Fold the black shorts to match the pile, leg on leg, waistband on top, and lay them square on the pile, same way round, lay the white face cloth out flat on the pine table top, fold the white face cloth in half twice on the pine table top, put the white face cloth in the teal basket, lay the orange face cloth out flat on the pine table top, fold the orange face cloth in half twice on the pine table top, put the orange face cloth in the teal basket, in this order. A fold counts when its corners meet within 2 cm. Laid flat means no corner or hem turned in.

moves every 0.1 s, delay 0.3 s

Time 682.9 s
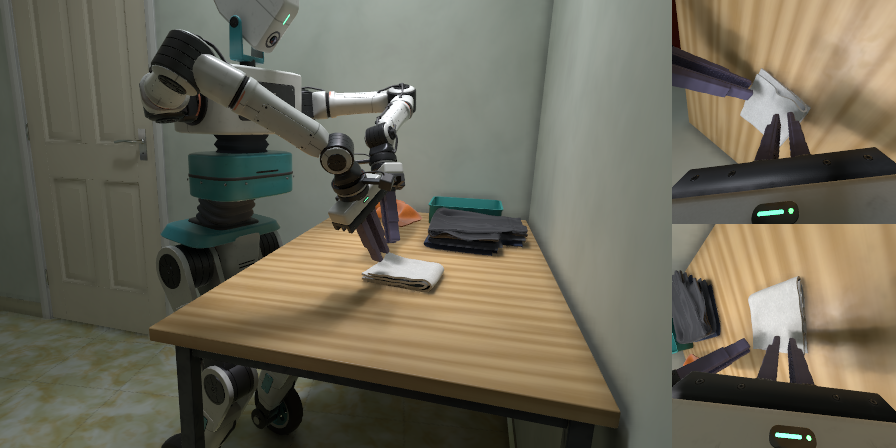C512 R527570486537584539442554439014e437475447 L536568507511589456478545586014e551481604

R500509499 L500510501
R500509499 L499511502
R500509500 L499511502
R500508501 L500510502
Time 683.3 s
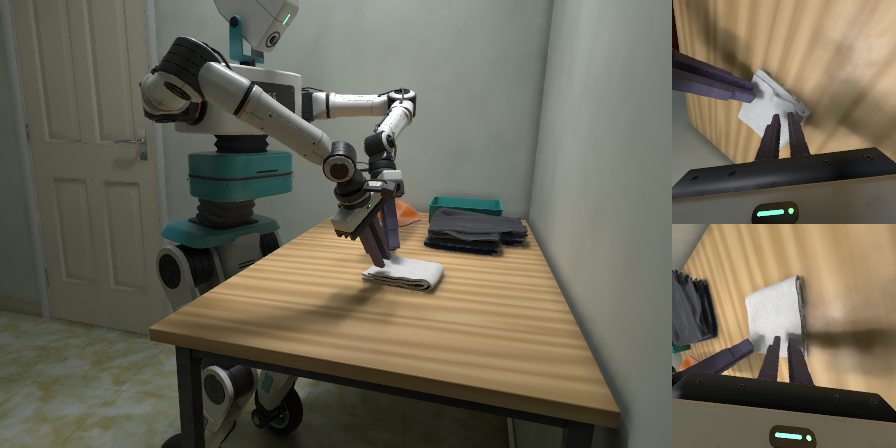C512 R528573486538584539442554439014e439478448 L536572507512588454478547586014e551484603

R500505500 L500506501
hold
R499501501 L500501500
R498501502 L500502500
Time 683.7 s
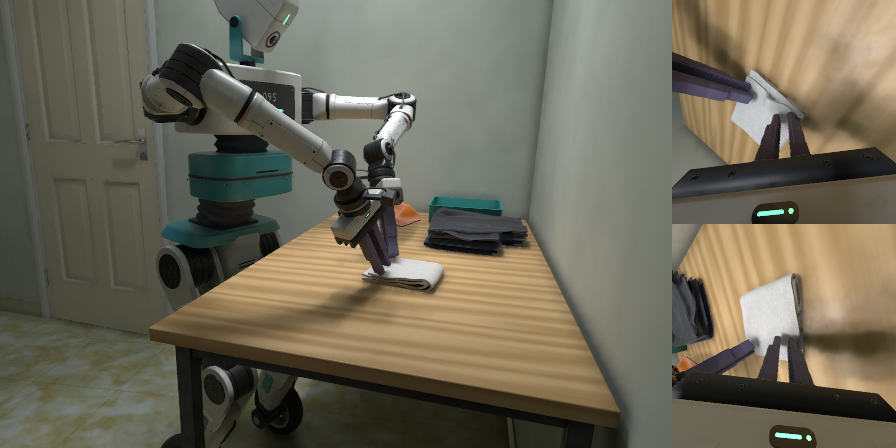C512 R528577486538584539442554439014e440481448 L536577507512588455478547586014e551487603

R497501503 L500502500
R497500503 L500502500
R497500503 L500502500
R497501502 L500502501
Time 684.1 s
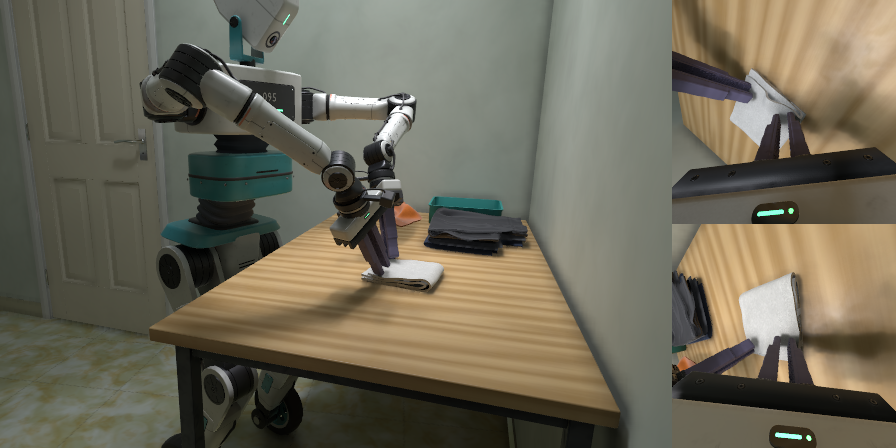C512 R528577487538584539442554439014e440481448 L536577508512588454478547586014e551488603

R497501502 L499503501
R497501503
L500502500
hold
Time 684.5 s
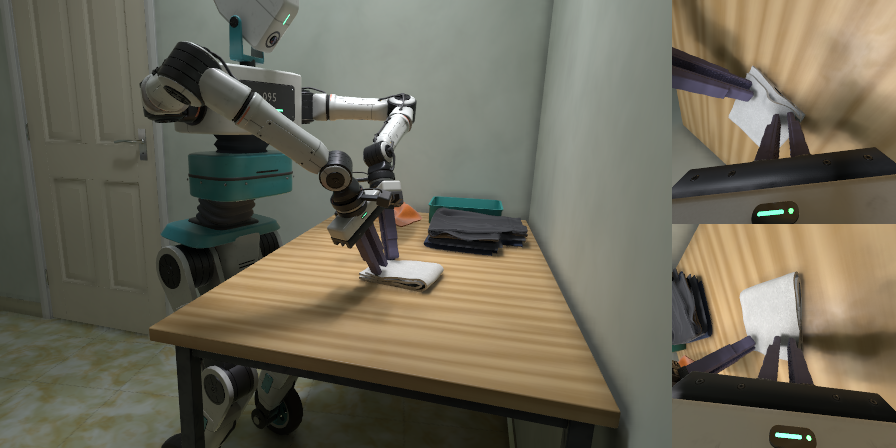C512 R527577488538584539442554439014e439480448 L536578508512588454478547586014e551488603

R500501500
R500502500
R500503500
R500503500
hold
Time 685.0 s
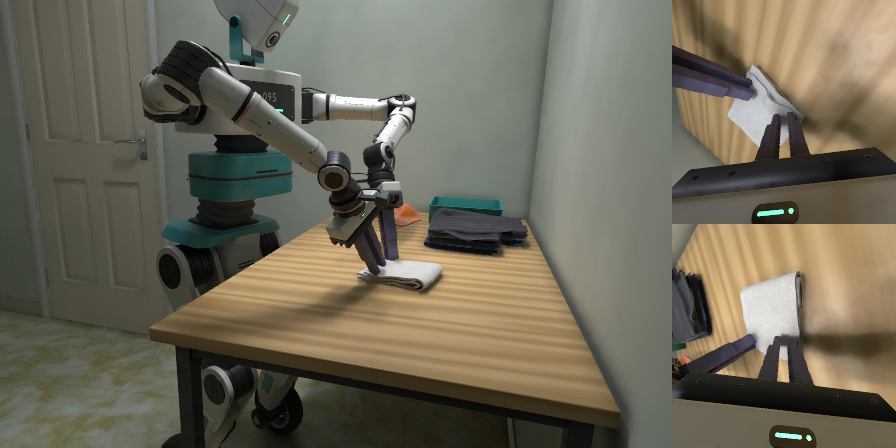C512 R526577489538584539442554439014e439479448 L536578508512588454478547586014e551489603

hold
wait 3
R500497500 L500496500e500494498
R500491500 L500490500
R500484500501500500500 L499484500501499501500
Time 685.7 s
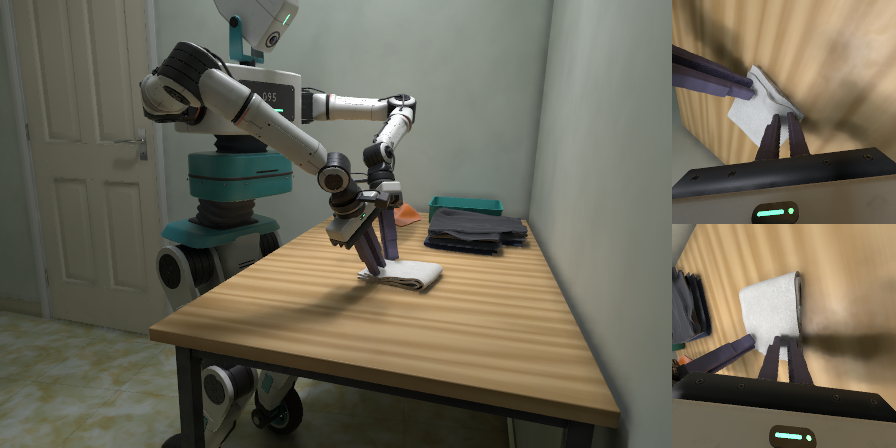C512 R526578489538584539442555439014e439480448 L536578508512588454478547586014e551489603

R499479498502500499507 L500480500502496501500
R494479492503500496500 L499479498503493502500
R489482485505500495513 L496481497505490504503
R484485478506500495500 L494484497506489505500
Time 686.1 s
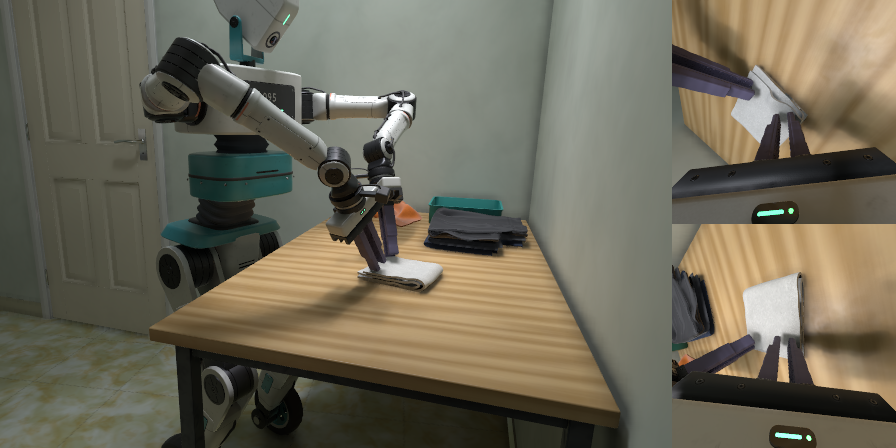C512 R526574489538584540442555440014e438478448 L536575508511589455477546586014e551485603

R481488473506500495504 L493487496506489505504
R479490471505500496500 L493489496505490504500
R478492471505499496505 L493491496505490503500
R479491471505499496500 L493494496505490504500
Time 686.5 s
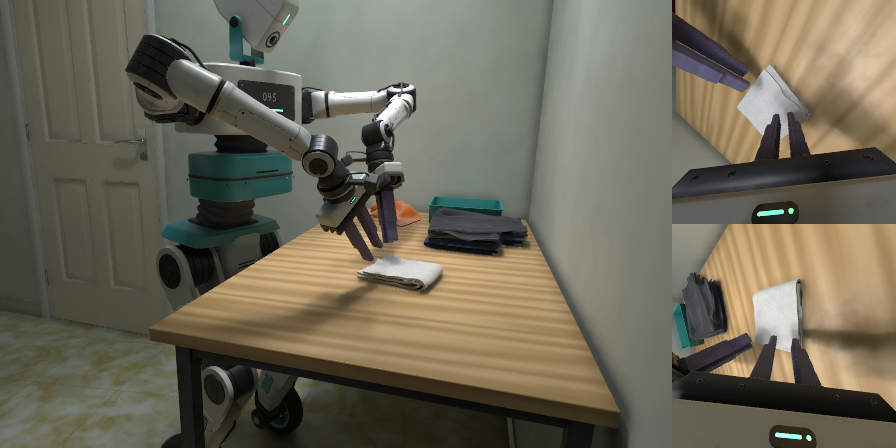C512 R522566482543579544446562443027e426479442 L534566507512592463464539585014e551480599

R479491471505500496506 L493495495505490504503
R480489472505500495500 L493497494505489504500
R480487475505500495504 L493498493505489504500
R480486476505500496500e478502500 L492499492506489504500e492497479
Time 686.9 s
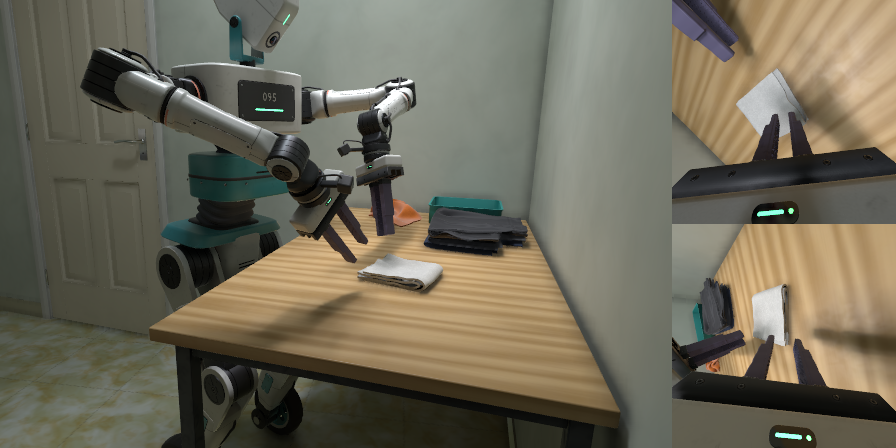C512 R512562470548572550450569448036e410484439 L531562505512595472449530580018e549478592

R482486478505500496505e481500501 L493500492506488505500e491498478
R482486479505500496500 L493501490506488505500
R482485480505500496504 L493501489506488505504
R482485480504500496500 L492501487506488504500
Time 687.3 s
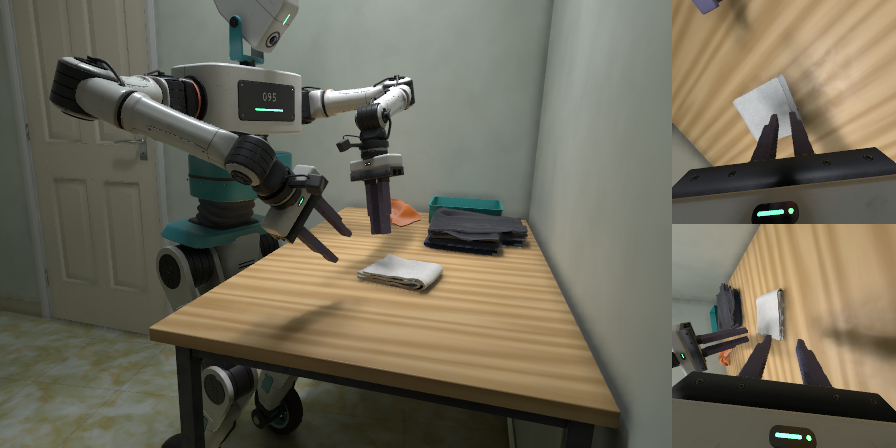C512 R503556458553564555455576454046e399487438 L528561502510598482434520573021e546477584

R483485481504500496503 L492502487505489504500
R486486484504500496500 L492502488504490504500
R488488487504499497500 L494502489504491503500
R491492491503499498500 L495502491503494502500
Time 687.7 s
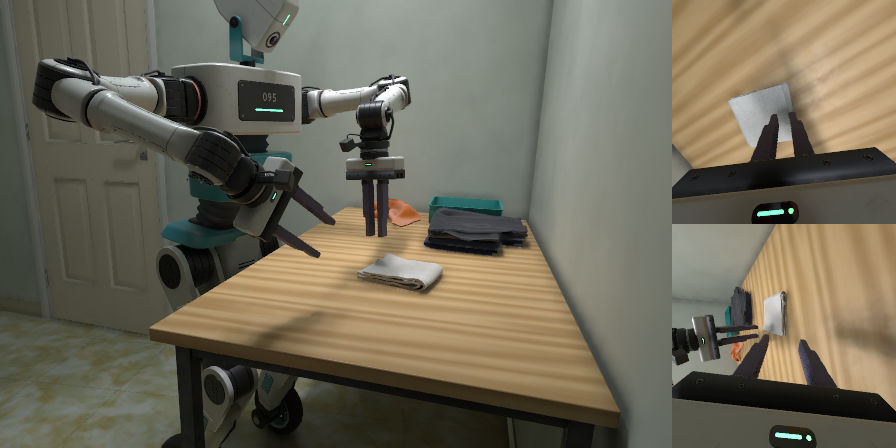C512 R495550449557557559461582459055e391488439 L525562498505600493421509560021e541478573

R494495494 L497502494502496502500
R497497498
R499498499 L500500500500499500500
hold
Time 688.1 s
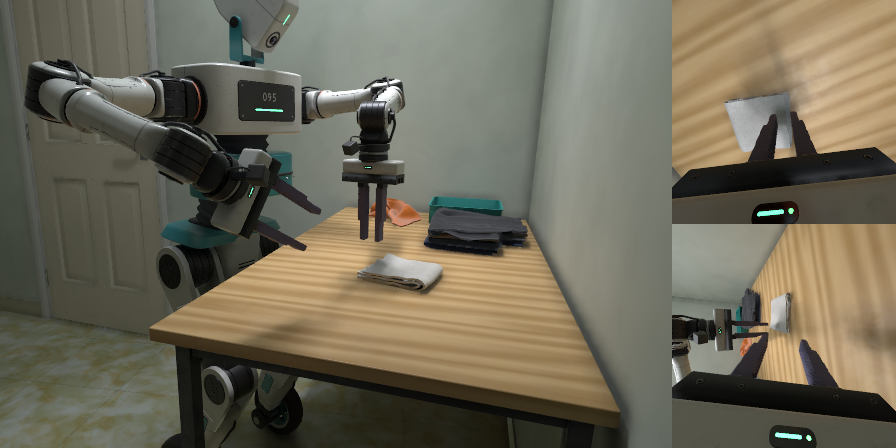C512 R489545443560551562465586463058e388489440 L522562493501600499413501550025e536481566

hold
L499504499499502498500
L499508498498503496503
L498513497496504495500
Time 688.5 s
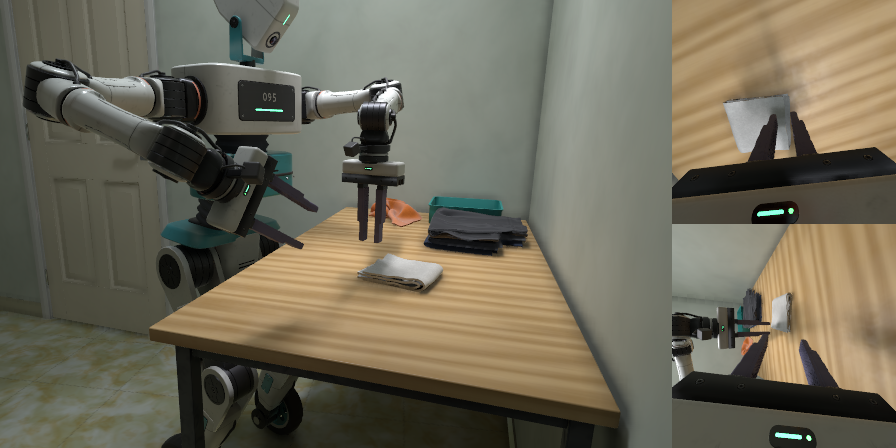C512 R488544443560551562465586463058e387488440 L521563492500600500412500548025e535481565

L498516496495504493500
L498517497495505492500e499501498
L497517497496505493500e498499498
L498514497496504494500
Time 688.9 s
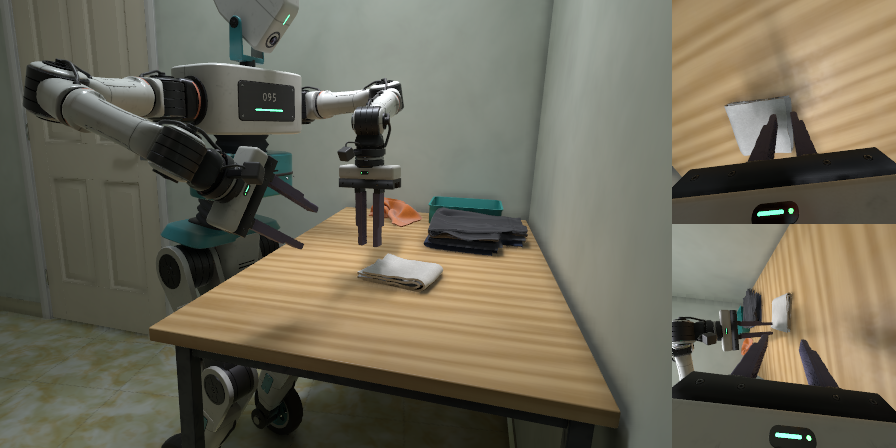C512 R488544443560551562465586463058e387488440 L521566492505600497414506551025e535482565

L498510497497503496500
L499507499499501498500
L500507500500500499500
L501506500
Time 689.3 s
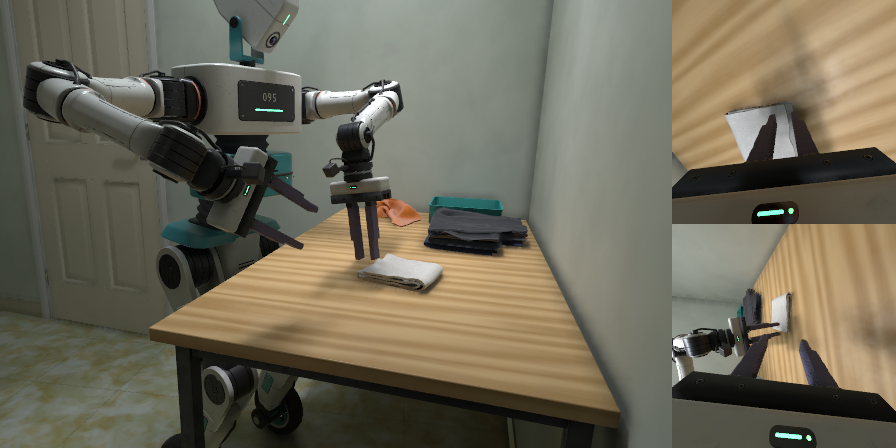C512 R488544443560551562465586463058e387489440 L520573490515598489419518556028e535482564

L500506500
L500506500
L500506500
L500505500
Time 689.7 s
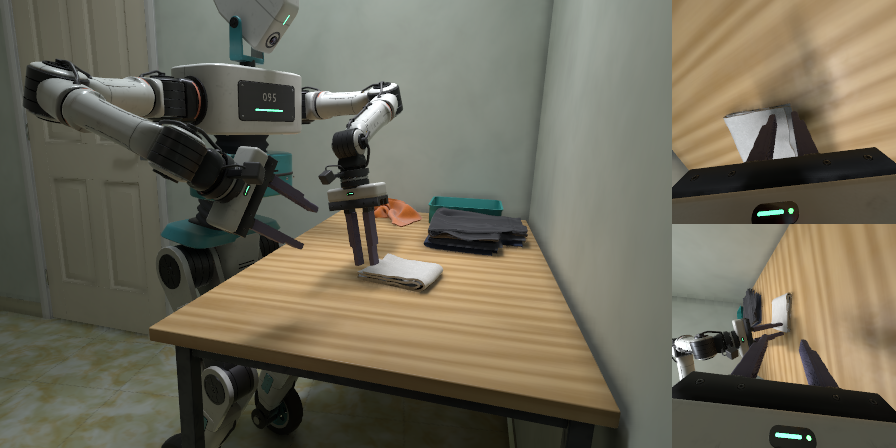C512 R488544443560551562465586463058e387489440 L520576490517598488420521557028e534484563

L500505500
L500506500
L500506500
hold
